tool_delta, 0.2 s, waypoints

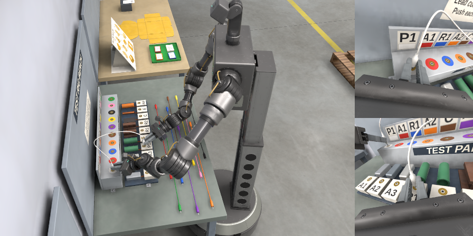R -210 1422 1331, -80 30 -52, -55 0 84, 12. L -351 1361 1098, -87 44 23, 26 0 97, 12. Base. Camera 1494, -1 68 73, 100 2 0

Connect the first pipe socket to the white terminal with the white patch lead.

R480500508500498500488 L481501510500498500488 B500500500
